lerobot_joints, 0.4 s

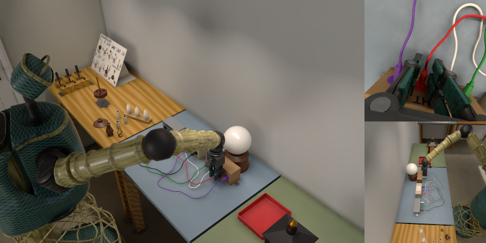R joints 125 34 30 97 -60 -53 23, 786 -281 55, 0 -1 -100, -25 97 -1, 21. Torso joints 581. Camera 211 -1362 1335, 28 74 -61, 92 -39 -6
{"j1.pos": 125.2, "j2.pos": 33.6, "j3.pos": 30.4, "j4.pos": 96.9, "j5.pos": -59.6, "j6.pos": -53.3, "j7.pos": 23.1, "grip.pos": 19, "t1.pos": 580.9}

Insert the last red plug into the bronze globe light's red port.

{"j1.pos": 125.7, "j2.pos": 33.7, "j3.pos": 30.4, "j4.pos": 97.2, "j5.pos": -59.5, "j6.pos": -53.5, "j7.pos": 23.1, "grip.pos": 31, "t1.pos": 581.0}
